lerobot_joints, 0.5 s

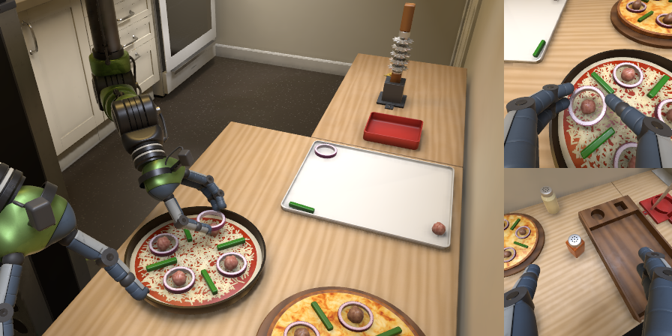R joints 43 9 137 50 -110 87, 472 -453 1026, 58 -35 -74, -42 -90 10, 126, tips 0 -75 146, 12 74 147, -12 74 147. L joints -49 -8 119 -4 -57 118, 455 -70 859, 75 9 -66, 0 -99 -13, 43, tips 0 31 145, 12 -26 146, -12 -32 147. Torso joints 561. Base. Camera 741 -688 1439, -26 78 -57, 95 32 0
{"right_j1.pos": 43.2, "right_j2.pos": 8.7, "right_j3.pos": 137.0, "right_j4.pos": 49.9, "right_j5.pos": -110.4, "right_j6.pos": 87.2, "right_grip.pos": 100, "right_thumb_x.pos": 0.0, "right_thumb_y.pos": -74.9, "right_thumb_z.pos": 145.6, "right_index_x.pos": 11.5, "right_index_y.pos": 73.7, "right_index_z.pos": 146.7, "right_middle_x.pos": -11.5, "right_middle_y.pos": 73.6, "right_middle_z.pos": 146.7, "left_j1.pos": -49.1, "left_j2.pos": -8.3, "left_j3.pos": 119.5, "left_j4.pos": -4.1, "left_j5.pos": -57.2, "left_j6.pos": 118.4, "left_grip.pos": 34, "left_thumb_x.pos": 0.0, "left_thumb_y.pos": 31.5, "left_thumb_z.pos": 145.2, "left_index_x.pos": 11.5, "left_index_y.pos": -26.5, "left_index_z.pos": 145.5, "left_middle_x.pos": -11.5, "left_middle_y.pos": -31.5, "left_middle_z.pos": 146.7, "t1.pos": 561.1, "forward.pos": 0.0, "left.pos": 0.0, "turn_left.pos": 0.0}

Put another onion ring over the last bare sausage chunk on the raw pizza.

{"right_j1.pos": 43.2, "right_j2.pos": 8.7, "right_j3.pos": 137.0, "right_j4.pos": 49.9, "right_j5.pos": -110.4, "right_j6.pos": 87.2, "right_grip.pos": 100, "right_thumb_x.pos": 0.0, "right_thumb_y.pos": -74.8, "right_thumb_z.pos": 145.6, "right_index_x.pos": 11.5, "right_index_y.pos": 73.6, "right_index_z.pos": 146.7, "right_middle_x.pos": -11.5, "right_middle_y.pos": 73.6, "right_middle_z.pos": 146.8, "left_j1.pos": -49.0, "left_j2.pos": -9.0, "left_j3.pos": 117.2, "left_j4.pos": -4.2, "left_j5.pos": -54.2, "left_j6.pos": 118.6, "left_grip.pos": 23, "left_thumb_x.pos": 0.0, "left_thumb_y.pos": 27.0, "left_thumb_z.pos": 144.4, "left_index_x.pos": 11.5, "left_index_y.pos": -26.2, "left_index_z.pos": 145.4, "left_middle_x.pos": -11.5, "left_middle_y.pos": -24.9, "left_middle_z.pos": 145.7, "t1.pos": 561.1, "forward.pos": 0.0, "left.pos": 0.0, "turn_left.pos": 0.0}
